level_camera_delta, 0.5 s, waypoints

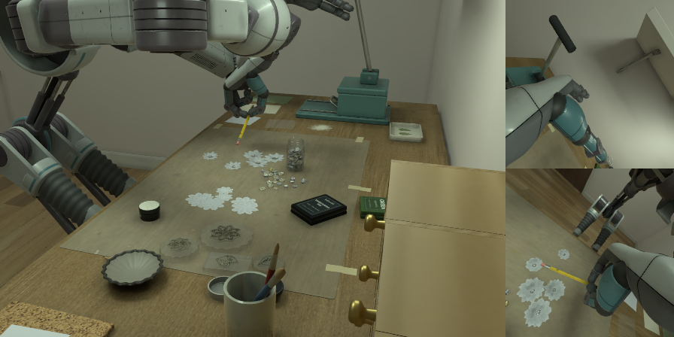R -11 361 1192, 18 98 5, -94 16 30, 0, tips 25 47 133, 28 67 135, 9 55 82. L 199 86 1325, 37 19 -91, -87 -26 -41, 119, tips 21 13 152, 30 -130 154, 6 -130 154. Camera 451, 0 39 92, 100 0 0

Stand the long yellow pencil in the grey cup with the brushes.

R520433351528530449501t500502499i500497499m500500500 L500500500500500500500
